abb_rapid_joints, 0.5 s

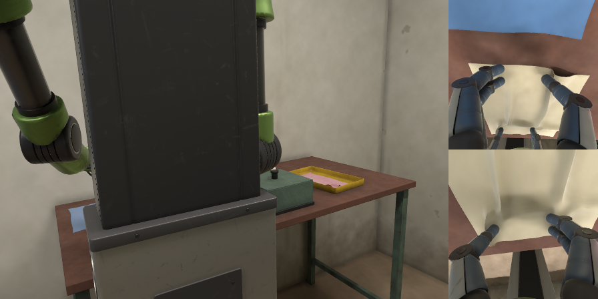R joints -27 -8 91 38 -67 108, 367 -9 17, 0 -1 -100, -2 -100 1, 80, tips 0 -49 145, 12 45 146, -12 50 146. L joints -19 24 52 41 -68 95, 563 -13 26, 0 1 -100, -2 -100 -1, 61, tips 0 39 146, 12 -39 147, -12 -38 147. Torso joints 804. Base. Camera -542 132 474, 88 -42 -20, -44 -90 -4
T_ROB_R: MoveAbsJ [-26.8,-8.4,91.5,37.5,-67.2,107.5], vmax, fine, tool0;
T_ROB_R: g_MoveTo 79.6;
T_ROB_R: Set_thumb [0.0,-49.5,145.2];
T_ROB_R: Set_index [11.5,44.9,146.3];
T_ROB_R: Set_middle [-11.5,49.6,146.3];
T_ROB_L: MoveAbsJ [-18.9,23.9,52.5,40.6,-68.1,95.1], vmax, fine, tool0;
T_ROB_L: g_MoveTo 60.7;
T_ROB_L: Set_thumb [0.0,39.3,145.5];
T_ROB_L: Set_index [11.5,-38.8,147.0];
T_ROB_L: Set_middle [-11.5,-38.3,146.7];
Set_torso [804.1];
Set_base [0.0,0.0,0.0];

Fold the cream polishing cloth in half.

T_ROB_R: MoveAbsJ [-26.8,-8.3,91.2,37.6,-67.1,107.3], vmax, fine, tool0;
T_ROB_R: g_MoveTo 53.8;
T_ROB_R: Set_thumb [0.0,-30.0,143.5];
T_ROB_R: Set_index [11.5,31.2,145.3];
T_ROB_R: Set_middle [-11.5,34.9,146.0];
T_ROB_L: g_MoveTo 60.5;
T_ROB_L: Set_thumb [0.0,39.0,145.5];
T_ROB_L: Set_index [11.5,-38.4,147.0];
T_ROB_L: Set_middle [-11.5,-38.1,147.1];
Set_base [0.0,0.1,0.0];
